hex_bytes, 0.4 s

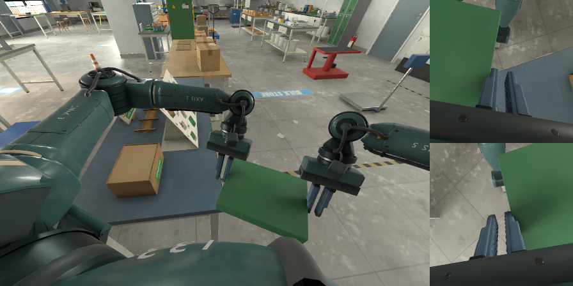R 244 387 178, -18 88 -44, -91 1 41, 12. L 20 380 271, -20 88 -42, -92 -2 40, 12. Base. Head 23 43. Camera 583, 0 68 73, 100 0 0

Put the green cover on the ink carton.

800800800800800800DF9800800800800800800DFA7F282F838800800
